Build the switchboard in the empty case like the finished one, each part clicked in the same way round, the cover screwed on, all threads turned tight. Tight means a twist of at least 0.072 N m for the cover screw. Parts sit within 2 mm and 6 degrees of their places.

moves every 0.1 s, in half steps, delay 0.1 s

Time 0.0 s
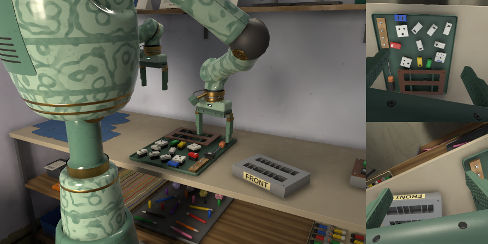C518 R524597506499600500426499567110e538512441 L471567569500600500425500567110e401528565

hold
R504490500
R513476501501502498500
R529454505501510494500
R544428507504520489500
R558408507508528482500
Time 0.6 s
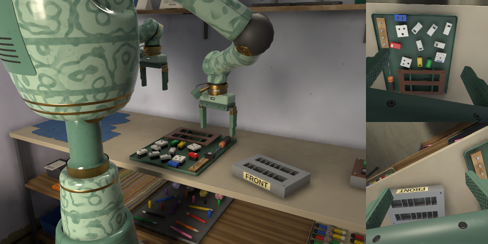C518 R531587507504600502431502572110e541508439 L471567569500600500425500567110e401528565

R564396508510534478500 L498498499
R568390510513536477500
R569388511514536478500
R568392510515534481500
R560402508513530484500
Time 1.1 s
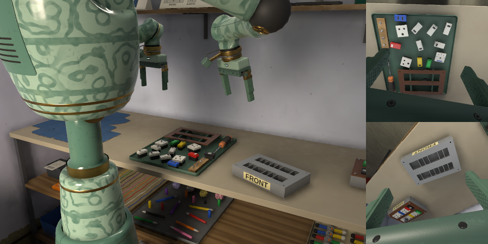C518 R549558509526596509459502591110e548495434 L471567569500600500425500567110e401528565

R549422507510522487500
R532450504505510491500
R517472503502504497500
hold
hold
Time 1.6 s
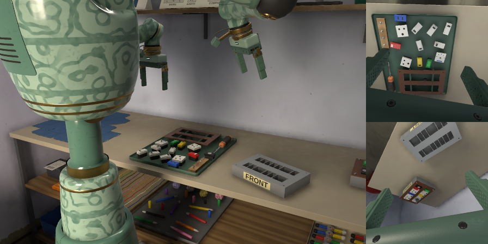C518 R557545511533594511469500595110e550490433 L471567569500600500425500567110e401528565

hold
B500499504
B500497514
B500495528
B500492542
B500490554
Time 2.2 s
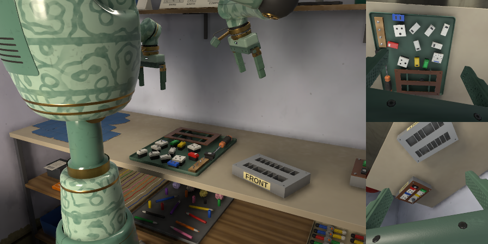C518 R555545517532594513463500593110e554490441 L466567570500600500422499562110e395528562

B501488562
B501486569
B501486573
B500486574
R498498499 B500486571
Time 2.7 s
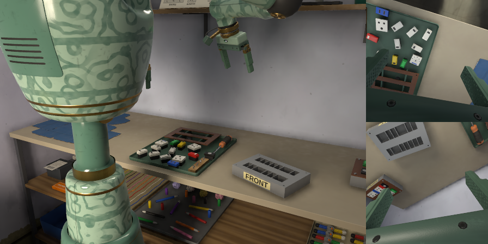C518 R547546544528594520441500581110e564490471 L447567573499600500409500541110e380528546

B501488564
B501490557
B500491547
B500493535
B500496521
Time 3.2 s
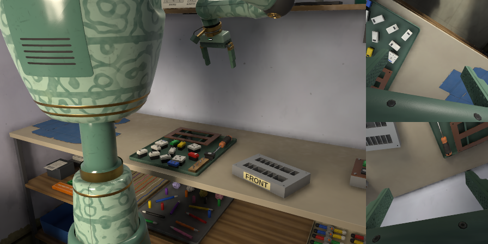C518 R534545565523594526425500566110e567490495 L430567571500600500402500520110e371528532

hold
hold
hold
hold
R500488500 L488488505
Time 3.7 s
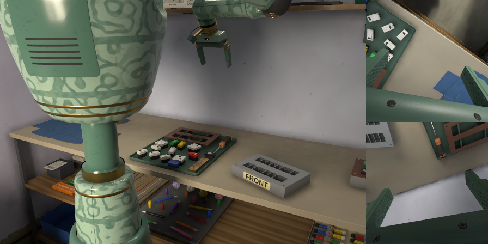C518 R532545567522594526423500564110e567490497 L428567571500600500402500517110e370528531

R498478499500500500492 L472476509500498500500
R486480504499504502500 L445456520500492500500
R469488510500510504473 L424440529500486500500
R449490517500524512500 L410428534500482500500e416434536
R433490522498542520474 L407424535498480499500
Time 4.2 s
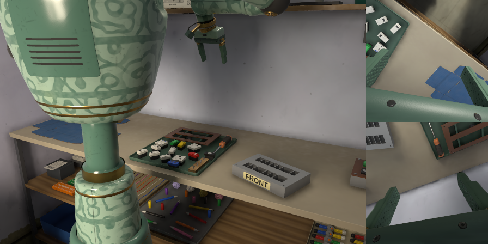C518 R527542568521595525427498569083e564489502 L415556576500600501401500510110e356518537

R414490527495562525500 L407422535498480499500
R403490530493574528494 L410426534499480502500
R420490524494562524500 L428442526499482502500e453450506
R446492515494544515500 L451460518498488499500
R459494512496536511500 L465468513500492500500
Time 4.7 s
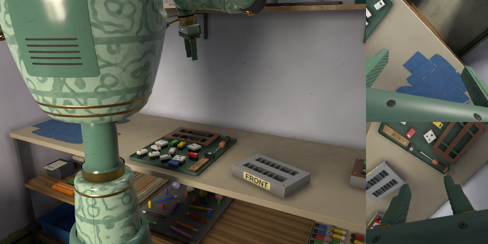C518 R506539575510599511475492597050e551487519 L393538585500600500400500493110e340503540

R457496511496532511500e479434537 L468468512499492502500
R455496511494532510500e477366545 L465470513499492502500
R450492516494536510500e449340550 L448460519500490500500e491486500
R445490520491542511500e422354546 L431446525500488500500e463450496
R454488520495536509500e425404531 L437450522500490500500e458434497
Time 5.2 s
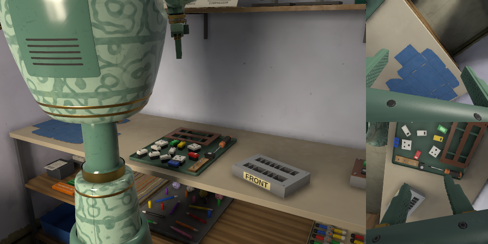C518 R493538579503600503509497600050e538456531 L382528589500600500401500485110e333494540

R466490515497520505500e449454517 L454462516500494500500
R483496506498508503500e471484511 L480478507500498500500
R496498503e489492503 L496490503
L500498500
hold
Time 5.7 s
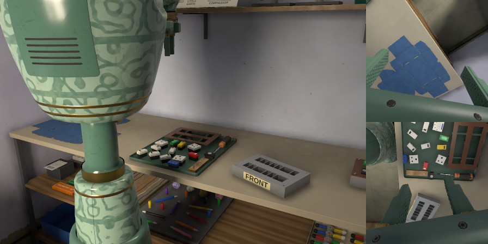C518 R487537582500600500523500597050e531450533 L373521592500600500402500481110e330488539

hold
hold
R499500497
L501498498
hold
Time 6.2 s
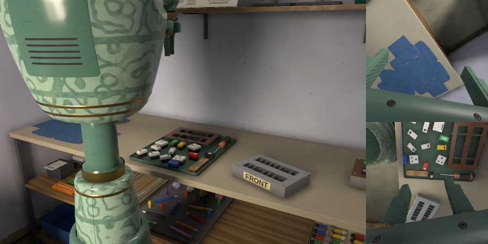C518 R486537582500600500523500597050e531450533 L373521592500600500402500481110e330488539

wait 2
L501500498
R501506498e500508500 L501506498e494494499
R501514498e500514500 L501514498e489494499
R499520497e500520500 L498520499e491500500
R498524499e500526500 L500524500e493510501
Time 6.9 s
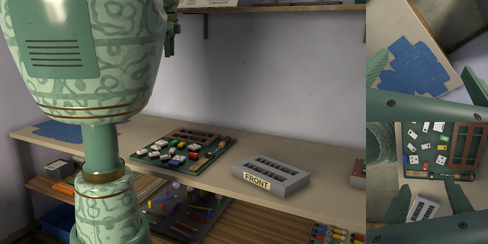C518 R486539581500600500523500597050e531453533 L373523592500600500402500481110e328488539

R500530500e499532502 L500530500e493518501
R500538500e501538503 L501538498e494526499
R500544500e500540504 L500542500e494528499
R501550498e498542503 L498550499e494532499
R500552500e498544503 L498552499e496538500
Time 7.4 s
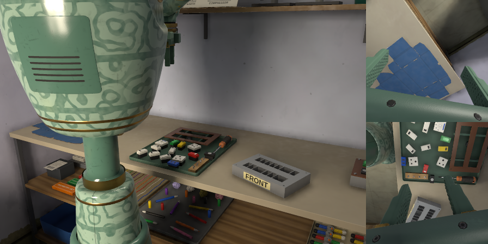C518 R486550581500600500523500597050e531463534 L373534592500600500402500481110e327495539

R500546500e498542503 L500546500e496538500
R500544500e500540504 L501544498e496536503
R501540498e501538503 L501540498e496536503
R501542498e500538504 L501542498e496538503
R500542500e500538504 L500542500500498500500e496538503
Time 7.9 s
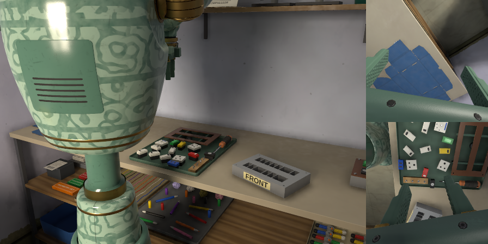C518 R486563581500600500523500597050e531474535 L373547592500600500402500481110e326505539

R498544499e499540506 L500544500e496540503
R499546497e499540506 L498548499e496542503
R501546498e499540506 L500546500e496542503
R500546500e499538506 L501544498e496540503
R500542500e499536506 L501540498e496538503
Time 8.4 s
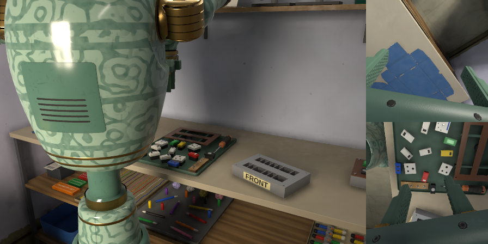C518 R486576581500600500523500597050e530485537 L373560592500600500402500480110e325516540

R501542498e498536508 L498544499e496540503
R500540500e499534506 L498542499e496540503
R500540500e498534508 L500540500e498538503
R499536497e499530506 L503534499e498534503
R501534498e497528505 L501534498e498532503
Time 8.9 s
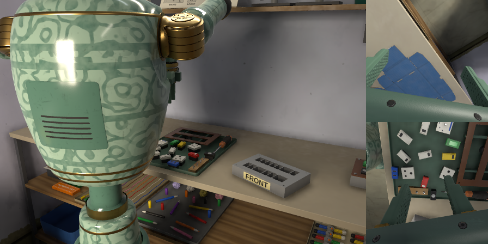C518 R486587582500600500523500597050e530494538 L373571592500600500402500480110e324527541

R501538498e496530507 L499538497e496534503
R500538500e496530507 L498538499e495534504
R500540500e497532510 L500540500e497538505
R501540498e497532510 L500540500e497540505
R500540500e497532510 L500542500e497540505
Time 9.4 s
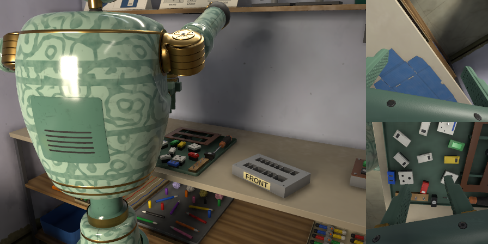C518 R486598581500600500523500597050e529502540 L373582592500600500402500480110e323537542

R498544499e494532510 L501544498e497540505
R500544500e494532510 L501542498e497540505
R500542500e497532510 L498542499e497540505
R501538498e497530510 L500540500e497540505
R501538498e494528510 L501540498e497538505
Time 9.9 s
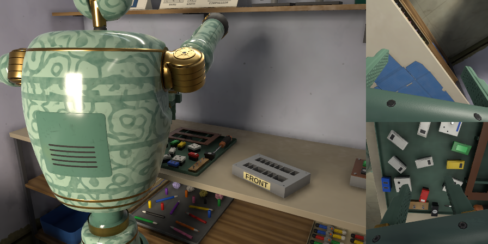C518 R486610582500600500523500597050e528511543 L373594592500600500402500480110e322548543

R501538498e494528510 L499538497e497536505
R498538499e494528510 L498536499e497536505
R498538499e494528510 L500538500e497536505
R500538500e494526510 L500538500e497536505
R501536498e494526510 L501536498e497536505
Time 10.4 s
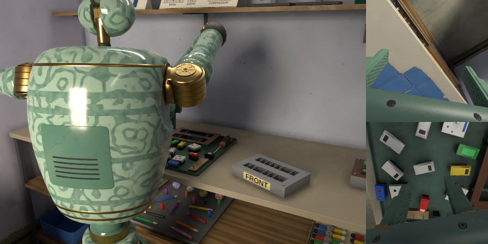C518 R486621582500600500523500597050e527518546 L373605592500600500402500480110e320558544

R501534498e494524510 L501534498e497534505
R501534498e492524509 L501534498e497534505
R498534499e491524511 L498536499e495534504
R498532499e492524509 L498534499e495534504
R501528498e496522507 L499528497e496534507
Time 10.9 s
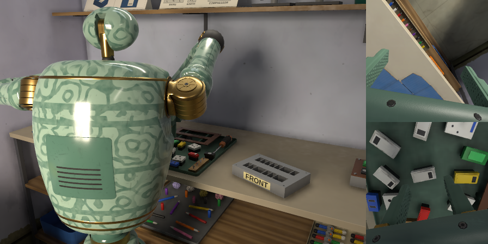C518 R486630581500600500523500597050e525524548 L373615592500600500402500480110e319567545

R501520498e497516505 L501518498e497528505
R500512500e495510504 L501512498e498518503
R498506499 L499506497
R499504497
hold
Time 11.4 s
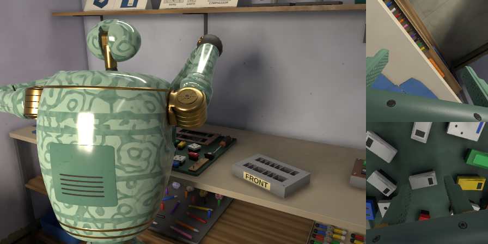C518 R486634581500600500523500597050e524526549 L373618592500600500402500480110e318571545

hold
hold
hold
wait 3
R491498504500496500500
R479498509500486500500
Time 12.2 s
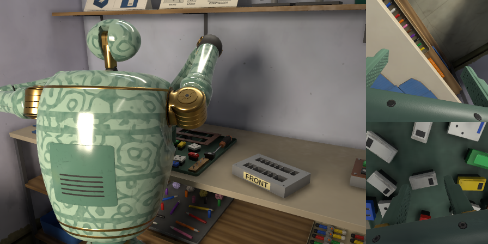C518 R485634582500600500522500598050e524527549 L373618592500600500402500480110e319571546

R468500512500464500500
R462498515500438500500
R457498519500416500500
R453498522501402498500
R456498521501410498500e498548520
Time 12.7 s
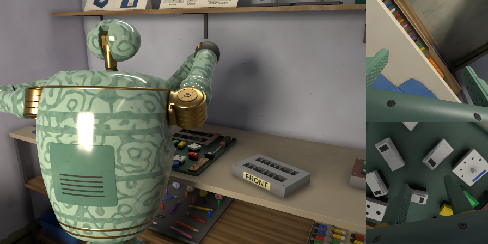C518 R475634587501600500460500592050e522535554 L373619592500600500402500480110e319571546

R461500517500428500500e502548517
R470504513501454503500e498536512
R479504509502478501500e491520509
R491502504e491506504
hold
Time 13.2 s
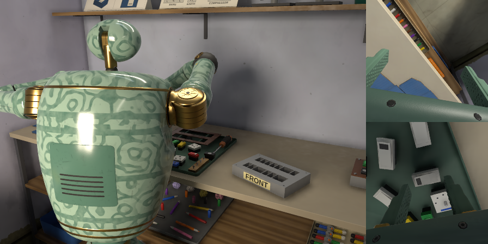C518 R467635590500600500429500570050e521543557 L373619592500600500402500480110e319572546

R500500500500500500500
hold
R499500497
R500512496
R502522497499500502500
R502526497
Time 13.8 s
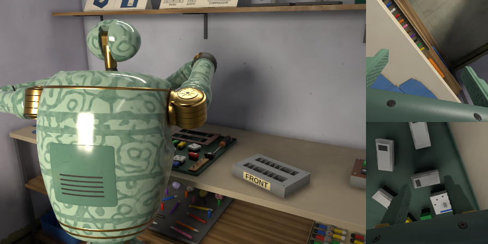C518 R467637590500600500429500570050e521545557 L373619592500600500402500480110e319572546

R501526498
R499516497
hold
hold
R500498500500500500484
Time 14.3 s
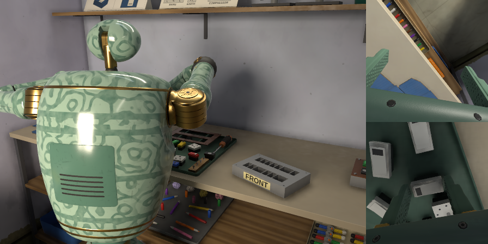C518 R467641589500600500429500570050e521547558 L373619592500600500402500480110e319572546

hold
hold
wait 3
R500484500
R501466498
R504450497500498500500
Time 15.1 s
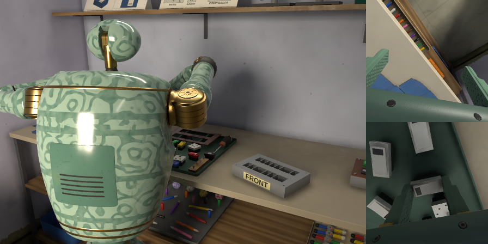C518 R467639590500600500429500570043e521545557 L373619592500600500402500480110e319572546

R509442496500496500500
R524446490500492500500
R543458485500486500500
R564470476500478500500
R581478470498474499500
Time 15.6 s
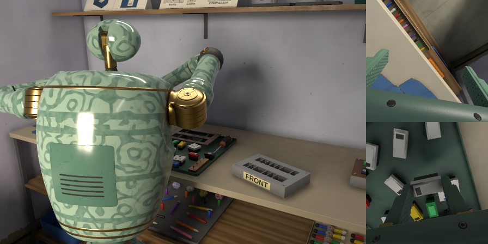C518 R475626587499600501423499563043e532537551 L373619592500600500402500480110e318572546

R598486463498468499500
R610492459498462499500
R615494454498458499500
R616496453498454499500
R618496454499452497500
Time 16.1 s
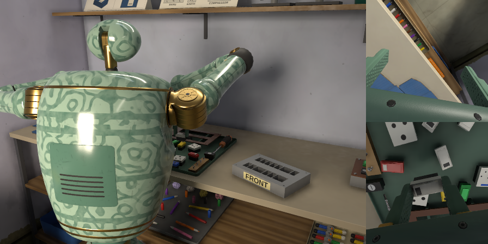C518 R503622577499600500406499534043e559540534 L373619592500600500402500480110e318572546

R617496451499452497500
R616498448498452499500
R617498446498452499500e569552385
R615498445499452497500
R616498444499452497500
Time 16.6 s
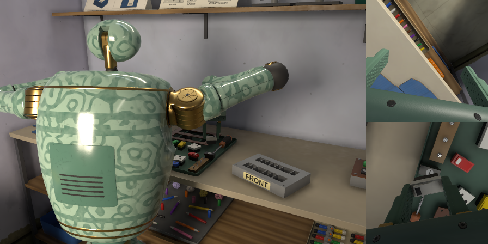C518 R534621564499600500401499489043e579552504 L373619592500600500402500480110e318572546

R615496443498454499500
R612496443498456499500
R612500443499458497500
R607506443499464497500
R595512450498470499500
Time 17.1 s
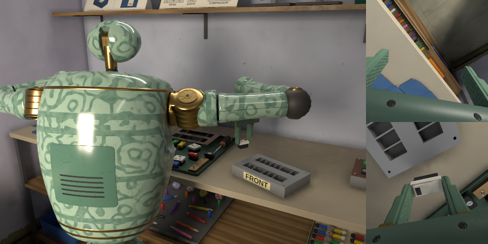C518 R565621549499600501414500450043e582566476 L373619592500600500402500480110e318572546

R573518460498476499500
R549524474499484497500
R527524485
R511514492500498500500
hold
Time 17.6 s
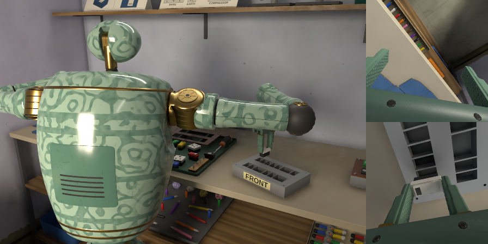C518 R579626541500600500422500437043e581570468 L373619592500600500402500480110e318572546

R500500500
hold
hold
R496500503
R494502503
R495506502
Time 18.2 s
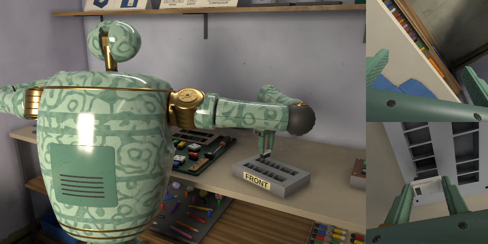C518 R579627542500600500423500437043e581569469 L373619592500600500402500480110e318572546

R497512501
R500518500
R501522498
R501526498
R500526500
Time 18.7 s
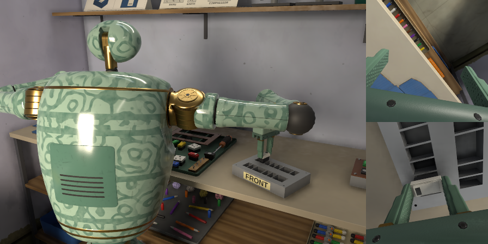C518 R579632542499600500423499437043e581569469 L373619592500600500402500480110e318572546

R500526500
R500528500
R500526500
R501528498e502494505
R501512498
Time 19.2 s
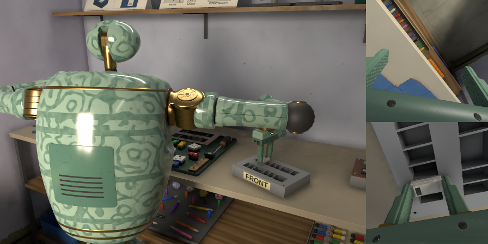C518 R579636542500600500423500437043e581568470 L373619592500600500402500480110e319572546

R501502498
R500500500
hold
hold
hold
R500500500500500500510
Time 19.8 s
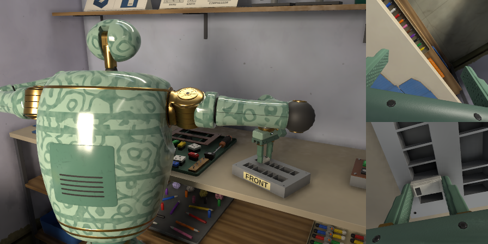C518 R579636542500600500423500437043e581568470 L373619592500600500402500480110e319572546

R500500500500500500507
hold
hold
R499496497
R498484499
